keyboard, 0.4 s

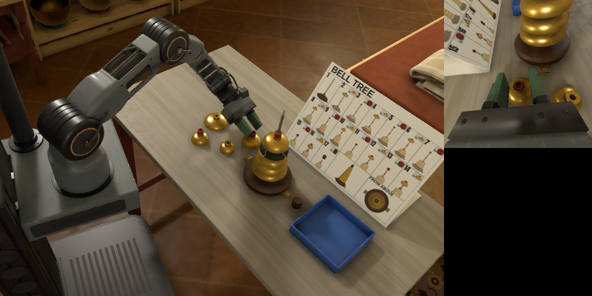R 173 931 932, 62 42 -66, -73 -1 -69, 36. Base. Camera 1734, 6 74 67, 100 -8 0

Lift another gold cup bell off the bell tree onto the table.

> a14 r74 s24 q2
